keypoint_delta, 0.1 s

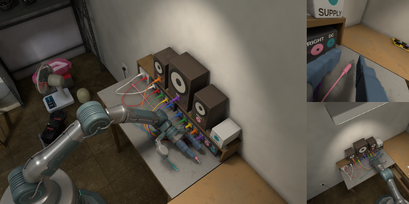R 165 1111 550, 69 37 -62, -65 -7 -76, 43. Base. Camera 1167, -2 78 62, 100 3 0

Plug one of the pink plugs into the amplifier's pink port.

R501510500493500493513502514 B500500500
